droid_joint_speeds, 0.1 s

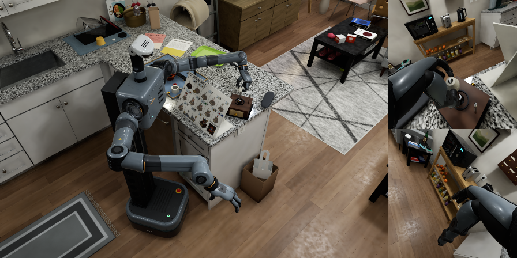R joints 52 93 -52 98 86 -51 20, 628 -446 314, 0 0 -100, 100 7 0, 96, tips 16 -13 122, 29 106 123, 6 107 124, -18 107 121. L joints 19 64 3 67 100 -87 -41, 520 512 187, -19 -32 -93, -83 55 -1, 17, tips 17 -23 108, 26 -68 110, 6 -45 66, -13 -42 58. Torso joints 841. Base. Camera 739 -1152 1494, -23 66 -71, 95 30 -2

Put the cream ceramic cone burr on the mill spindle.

[0.01, -0.01, 0.00, -0.01, 0.00, -0.01, 0.00, 0.00, 0.000, 0.000, 0.000, 0.000, 0.000, 0.000, 0.000, 0.000, 0.000, 0.000, 0.000, 0.000, 0.03, -0.10, -0.04, -0.14, -0.04, 0.06, -0.15, 0.98, 0.000, 0.000, 0.000, 0.000, 0.000, 0.000, 0.000, 0.000, 0.000, 0.000, 0.000, 0.000, -0.001, 0.000, 0.000, 0.00]
